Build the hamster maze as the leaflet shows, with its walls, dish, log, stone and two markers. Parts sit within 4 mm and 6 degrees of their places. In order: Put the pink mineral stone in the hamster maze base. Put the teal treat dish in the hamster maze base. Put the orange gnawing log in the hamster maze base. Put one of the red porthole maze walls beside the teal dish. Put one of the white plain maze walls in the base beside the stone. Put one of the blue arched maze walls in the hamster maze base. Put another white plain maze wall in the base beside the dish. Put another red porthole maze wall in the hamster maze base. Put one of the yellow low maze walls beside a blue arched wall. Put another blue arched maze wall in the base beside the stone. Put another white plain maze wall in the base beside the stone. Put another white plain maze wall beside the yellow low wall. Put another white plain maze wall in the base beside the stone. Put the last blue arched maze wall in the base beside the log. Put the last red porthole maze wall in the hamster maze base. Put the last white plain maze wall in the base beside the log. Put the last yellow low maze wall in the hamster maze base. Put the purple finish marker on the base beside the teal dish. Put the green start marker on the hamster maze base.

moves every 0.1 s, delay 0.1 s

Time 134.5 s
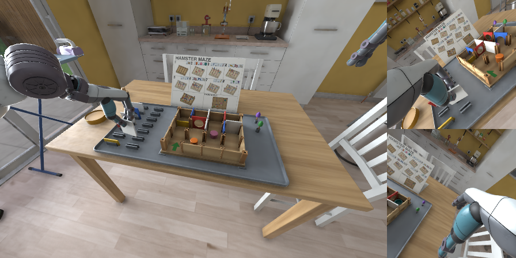C541 R610524338500600501522499598119t521486652i530630654m506630655e659528231 L434576354502600503456504410000t522451652i529431654m506431654e326533262 E512542

Re501500500 L526487509500518500500e509496526
L528492510500518500500e510495528
L529495510500518499500
L529499509499518499500
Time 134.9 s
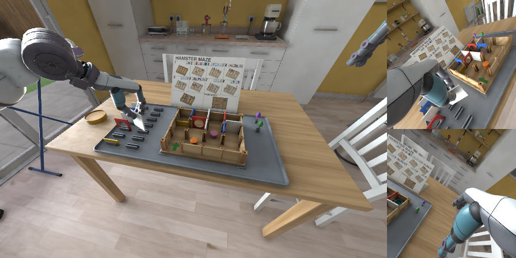C542 R610524338500600501522500598119t521486652i530630654m506630655e659528231 L445570357503600503433504426000t522451652i529431654m506431654e330532272 E512542

L529499510500519499500
L529500510500519499500
L529500509500518499500
L529500510500518499500
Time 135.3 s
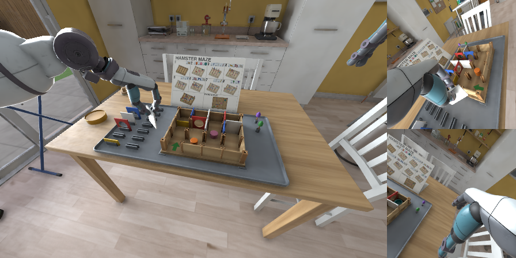C542 R610524338500600501522499598119t521486652i530630654m506630655e659528231 L458570361504600501415504447000t522451652i529431654m506431654e336532285 E512542

L529500510500518499500e521499531
L529501510500518499500e521500530
L528501510501518499500e525500531
L529500510500518500500
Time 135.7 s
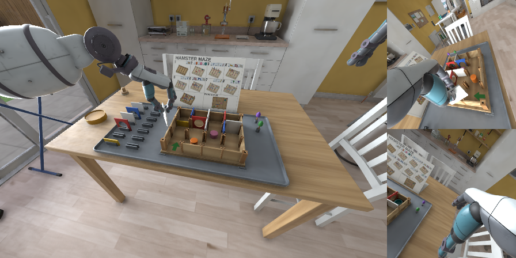C541 R610523338500600500522500598119t521486652i530630654m506630655e659528231 L470570365506600500404505472000t522451652i529431654m506431654e345532299 E512542

L529499510500518500500
L529503509500518500500
L529502510500517499500
L527503509500516499500
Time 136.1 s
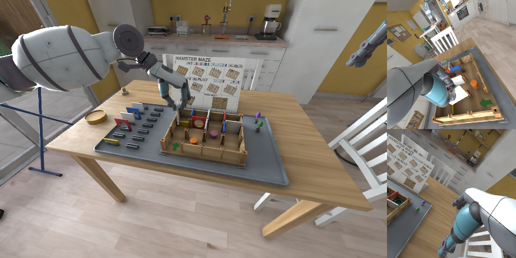C542 R610524338500600501522500598119t521486652i530630654m506630655e659528231 L483571369506600498400506499000t522451652i529431654m506431654e357534312 E512542

L524504507500515500500e529503524
L517505505501512500500e520501516
L510505504501508500500
L504504501
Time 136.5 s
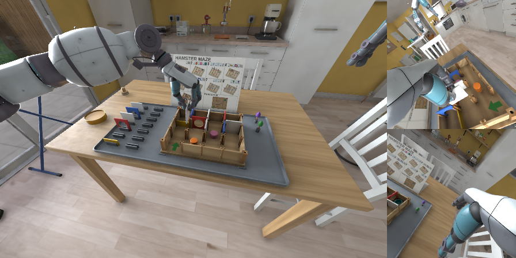C542 R610524338500600500522500598119t521486652i530630654m506630655e659528231 L492572372506600498402506519000t522451652i529431654m506431654e369535322 E512542

hold
L500500500500500500500
hold
hold
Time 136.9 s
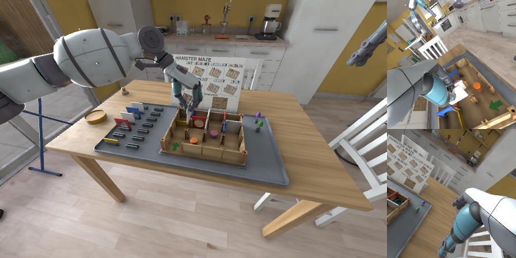C541 R610523338500600501522499598119t521486652i530630654m506630655e659528231 L492573372506600498403506521000t522451652i529431654m506431654e371536323 E512542

L500502500500502499500
L499505500500503498500
L499508500
L499510500
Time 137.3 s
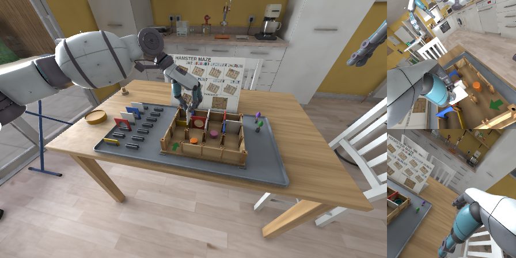C542 R610524338500600501522499598119t521486652i530630654m506630655e659528231 L492574372508600497403508524000t522451652i529431654m506431654e371537323 E512542

L500512499
L500512499
L500510500
L500509500
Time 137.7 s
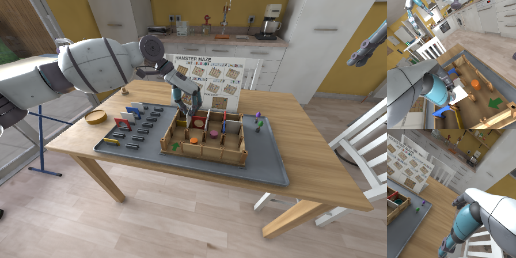C542 R610524338500600501522499598119t521486652i530630654m506630655e659528231 L492579372508600497403508524000t522451652i529431654m506431654e370540322 E512542

L500506500
hold
hold
hold
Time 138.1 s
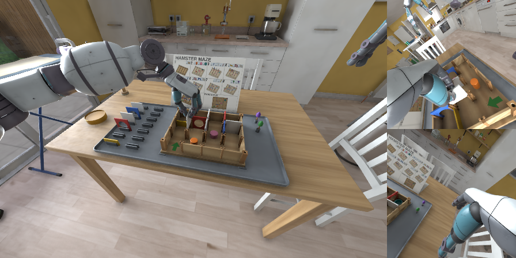C542 R610524338500600501522499598119t521486652i530630654m506630655e659528231 L492581372508600497403508524000t522451652i529431654m506431654e370541322 E512542

L500506500
L500514500e499503499
L500520500e499505499
L500520500e501508500
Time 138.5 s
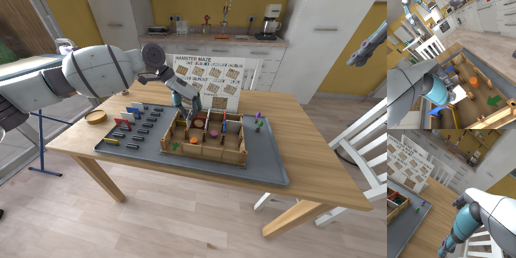C542 R610524338500600501522499598119t521486652i530630654m506630655e659528231 L492585372508600497403508524000t522451652i529431654m506431654e370542322 E512542

L500518500e501507500
L501515500t501490497i500506498m500504499
L500510500t500497499i500502499m500501499
L500506500t500501500i500499500m500499500
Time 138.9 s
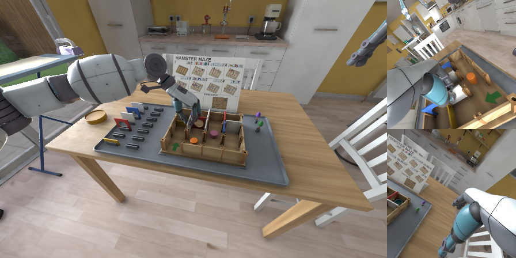C542 R610524338500600501522499598119t521486652i530630654m506630655e659528231 L492592372508600497403508524000t522452652i529431654m506431654e370545322 E512542

hold
Li500499500m500499500
Lt500500499i500499500m500499500
Lt500502500i500497500m500497500
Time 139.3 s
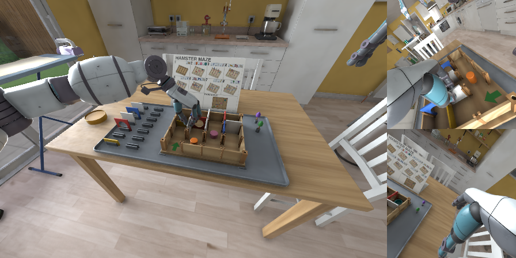C542 R610524338500600501522499598119t521486652i530630654m506630655e659528231 L492593372508600497403508524004t522453652i529429654m506430654e370545322 E512542

Li500498500
Lt500502500i500499500
L500499500m500498500
L500493500t500502500i500499500
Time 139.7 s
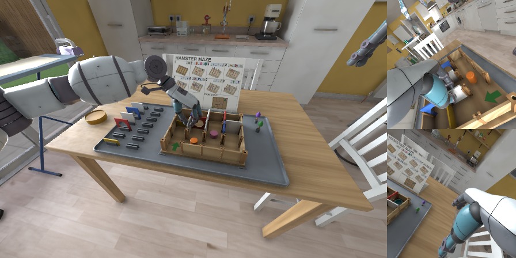C542 R610524338500600501522499598119t521486652i530630654m506630655e659528231 L492593372508600497403508524008t522455652i529427654m506427654e370545322 E512542

L499485500t500503501i500498501m500498500
L496480503500496500500
L491480506500491500500t500502501
L482484511500487500500e483488488
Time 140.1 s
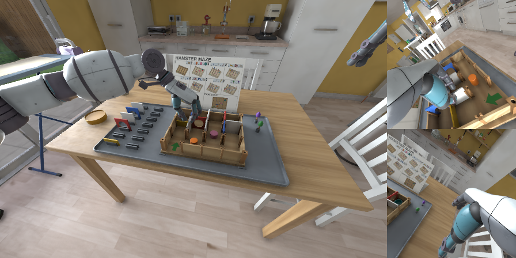C542 R610524338500600501522500598119t521486652i530630654m506630655e659528231 L491587373508600498402508520013t521458653i529425655m506425654e369543321 E512542

L474490515499484500500e479489484
L470494518499482500500e478492482
L469497519500482501500
L469498519500482501500
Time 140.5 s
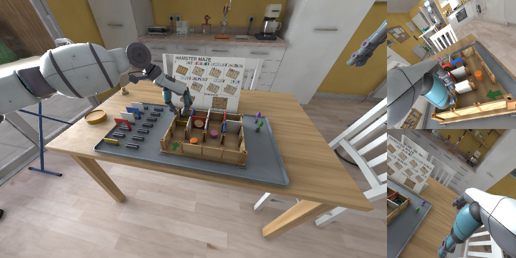C542 R610523338500600501522499598119t521486652i530630654m506630655e659528231 L480583380508600498400508496013t521459653i529425655m506425654e362539316 E512542

L469499519500482501500
L469500519500482500500
L469500519501482500500e485494484
L469500519501482501500e486493485
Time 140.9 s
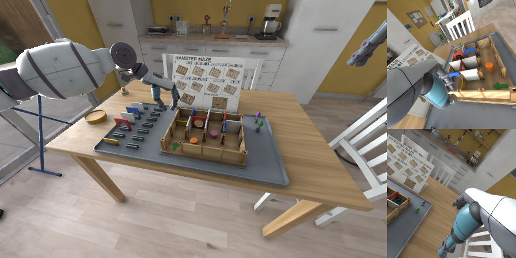C542 R610524338500600501522499598119t521486652i530630654m506630655e659528231 L467583388507600500405507469013t521459653i529425655m506425654e354538309 E512542

L469499519500482501500e488494487
L469501518500482501500e489497488
L470499519501482501500e490496488
L469501519500482501500e491497489
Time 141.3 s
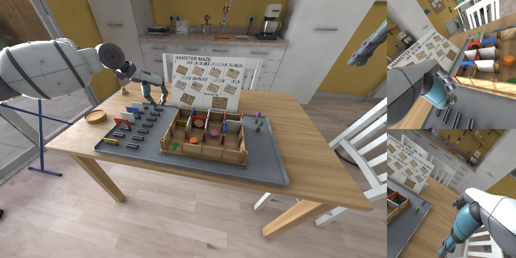C542 R610523338500600501522499598119t521486652i530630654m506630655e659528231 L454582396506600501417506445013t521459653i529425655m506425654e349535303 E512542

L469500519500482501500e493497491
L469501519500482501500e493498491
L469499519500481501500
L470501519500482501500
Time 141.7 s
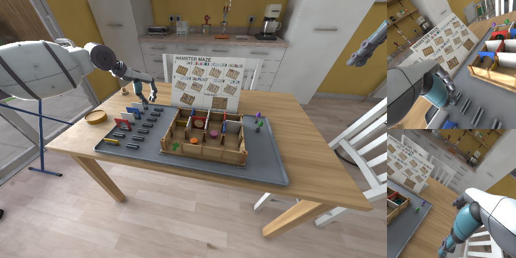C542 R610524338500600501522499598119t521486652i530630654m506630655e659528231 L440583405505600502435504424013t521459653i529425655m506425654e346535299 E512542

L470501519501482501500
L469502519500482501500
L470504519500482501500
L473508518500483501500e500498500
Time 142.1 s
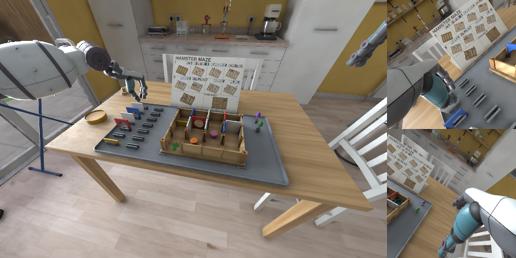C542 R610524338500600501522499598119t521486652i530630654m506630655e659528231 L427583414504600502458504410013t521459653i529425655m506425654e344535297 E512542

L477511515500485501500
L485511510500489502500
L492511504500492502500
L498507501501496501500
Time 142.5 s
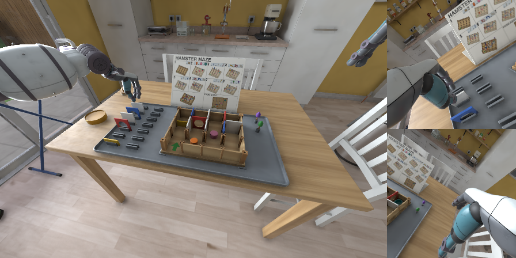C542 R610524338500600501522499598119t521486652i530630654m506630655e659528231 L419588419502600502476503403013t521459653i529425655m506425654e345535298 E512542

hold
L500500500
hold
L500502500
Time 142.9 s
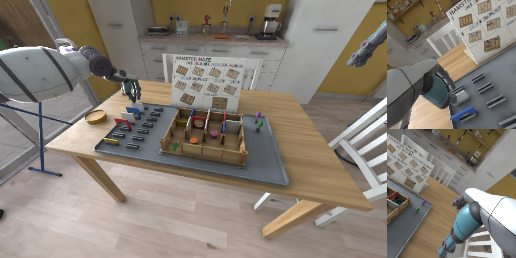C542 R610524338500600501522499598119t521486652i530630654m506630655e659528231 L418589419501600503478504402013t521459653i529425655m506425654e344535298 E512542

L500511500
L500519500t500499500i500502500m499501500
L500521500t500496500i500505500m499504500
L500516501
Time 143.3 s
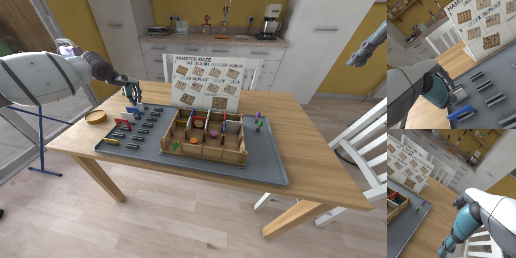C542 R610524338500600501522499598119t521486652i530630654m506630655e659528231 L418594419501600503478503402012t521458653i529426655m506425654e345536298 E512542

L500509500t500499500i500501500m500499500
Lt500495499i500503499m501501500
Lt500499500i501500500
Lt500498499i500502499m500501500
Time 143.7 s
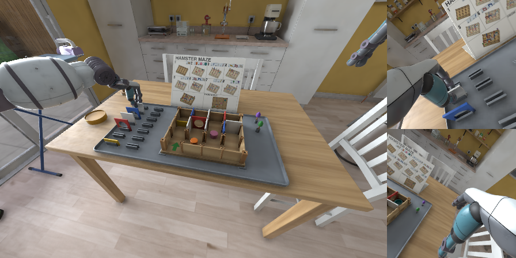C542 R610524338500600501522499598119t521486652i530630654m506630655e659528231 L418598419501600503478503402005t522454653i529430654m506427654e345538298 E512542

Lt501493498i500506498m500502499
Lt501487495i500510496m500504498
Lt501485495i500510496
Li500510496
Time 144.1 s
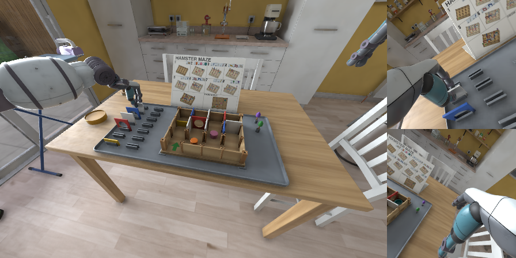C542 R610524338500600501522499598119t521486652i530630654m506630655e659528231 L418598419501600503478503402001t522452652i530432654m506430653e345538298 E512542

hold
Lm500503499
hold
hold
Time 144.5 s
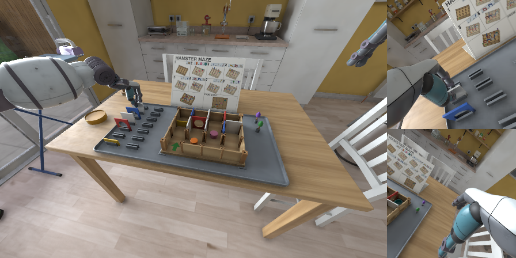C542 R610524338500600501522499598119t521486652i530630654m506630655e659528231 L418598419501600503478503402000t522452652i530432654m506430653e345538298 E512542

L500492500
L500482500
L501469500e501489502
L502461499e500486500
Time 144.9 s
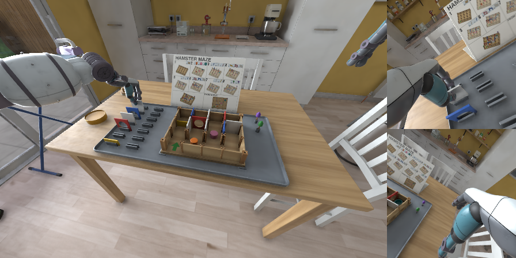C542 R610524338500600501522500598119t521486652i530630654m506630655e659528231 L419592419501600503478503402000t522452652i530432654m506430653e345537298 E512542

L508457495
L515460491
L525469485
L535478480
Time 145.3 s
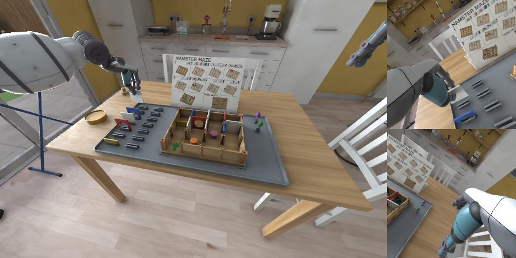C541 R610524338500600501522499598119t521486652i530630654m506630655e659529231 L423575417502600504478504402000t522452652i530432654m506430653e345532298 E512542

L542488475500500500500e504493505
L545494473e506492507
L545498472
L546500472
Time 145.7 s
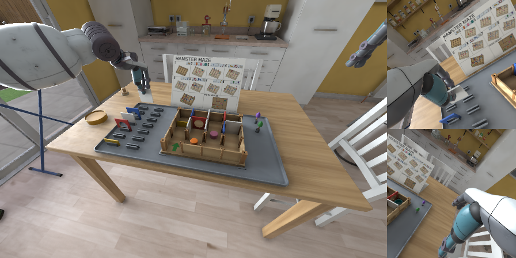C542 R610525339500600501522500598119t521486652i530630654m506630655e659529231 L441571406501600504479504402000t522452652i530432654m506430653e347530301 E512542

L546501472
L546500473500500500500e514495516
L546500473
L546499472
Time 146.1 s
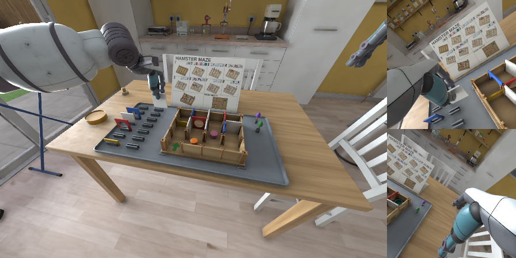C542 R610524338500600500522500598119t521486652i530630654m506630655e659528231 L460571393501600505479505402000t522452652i530432654m506430653e352528306 E512542

L546499472
L545501473e524495522
L546501473500501500500e525493522
L546500472e528495523
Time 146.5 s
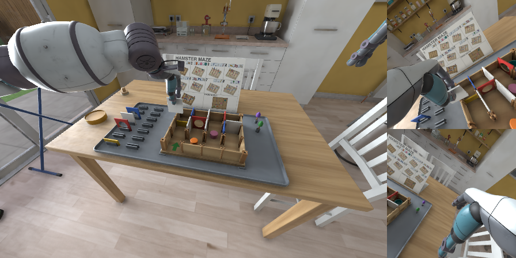C542 R610524338500600501522500598119t521486652i530630654m506630655e659528231 L480571381501600505479505402000t522452652i530432654m506430653e361527315 E512542

L546500472i499510497m500504498e531496524
L546500472500500500500e534494524
L546500472e537494524
L545500473e541496524
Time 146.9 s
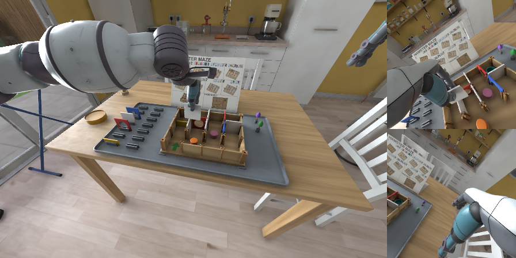C542 R610524338500600500522500598119t521486652i530630654m506630655e659529231 L499571369501600506478506403000t522452652i530432654m506430653e374525325 E512542

L542502475500500500500e538496521
L538504477
L528505482
L517508489
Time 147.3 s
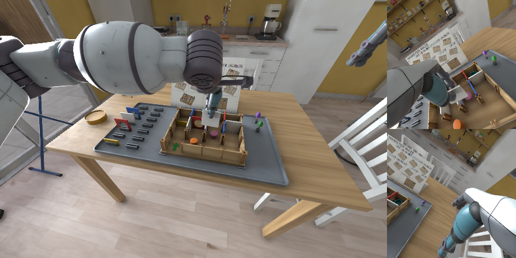C542 R610524338500600500522500598119t521486652i530630654m506630655e659528231 L516572358501600506479506403000t521452652i530432654m506430653e391523334 E512542

L507505496
L502502499
hold
hold
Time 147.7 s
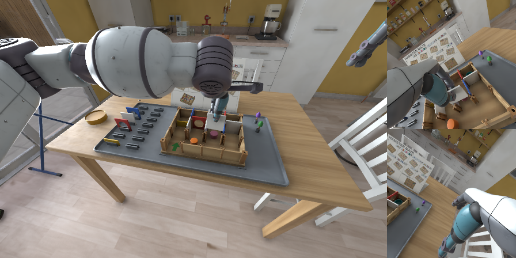C542 R610524338500600501522500598119t521486652i530630654m506630655e659529231 L519573356502600506479506403000t521452652i530432654m506430653e396525336 E512542

L500502499501497499500
L500505499502495498500
L500508500
L500511500501499500500
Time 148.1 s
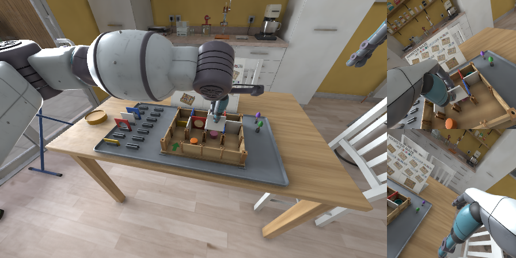C542 R610524338500600501522499598119t521486652i530630654m506630655e659529231 L519575356503600508483508402000t521452652i530432654m506430653e397526337 E512542

L500512500e501503501
L500511500e501501500
L500510500
L500508500
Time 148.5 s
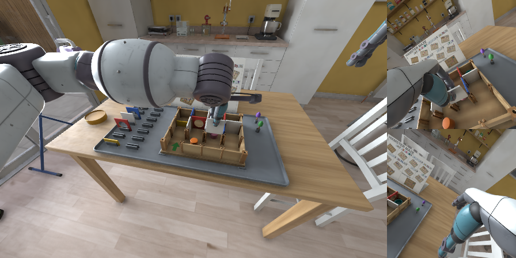C542 R610524338500600501522499598119t521486652i530630654m506630655e659529231 L519580356503600508483509402000t521452652i530432654m506430653e397527337 E512542

L499507500
hold
L500500500
hold
